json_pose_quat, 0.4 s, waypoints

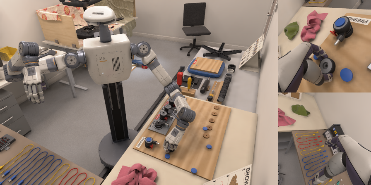R 379 -365 416, 0 0 -100, 100 0 0, 96, tips 15 -12 123, 21 106 124, 4 106 125, -13 107 122, -28 104 102. L 573 244 26, 0 0 -100, -45 90 0, 42, tips 15 -18 124, 24 -75 125, 6 -75 125, -10 -40 64, -21 -39 58. Base. Camera 1268 -71 959, -80 17 -58, 25 97 -5
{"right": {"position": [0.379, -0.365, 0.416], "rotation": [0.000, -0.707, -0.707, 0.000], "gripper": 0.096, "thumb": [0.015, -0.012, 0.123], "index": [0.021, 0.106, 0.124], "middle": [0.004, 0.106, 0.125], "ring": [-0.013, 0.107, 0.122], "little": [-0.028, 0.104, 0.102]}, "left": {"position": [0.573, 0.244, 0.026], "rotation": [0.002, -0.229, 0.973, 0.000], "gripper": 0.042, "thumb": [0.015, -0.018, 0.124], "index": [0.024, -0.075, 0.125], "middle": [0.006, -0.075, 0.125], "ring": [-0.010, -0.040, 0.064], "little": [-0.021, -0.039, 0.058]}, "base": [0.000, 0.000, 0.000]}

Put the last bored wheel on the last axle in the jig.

{"right": {"position": [0.380, -0.364, 0.416]}, "left": {"position": [0.572, 0.244, 0.052], "rotation": [0.001, -0.237, 0.972, 0.000], "gripper": 0.027, "thumb": [0.017, -0.044, 0.117], "index": [0.023, -0.061, 0.122], "middle": [0.006, -0.061, 0.121], "ring": [-0.010, -0.040, 0.060], "little": [-0.021, -0.039, 0.054]}}
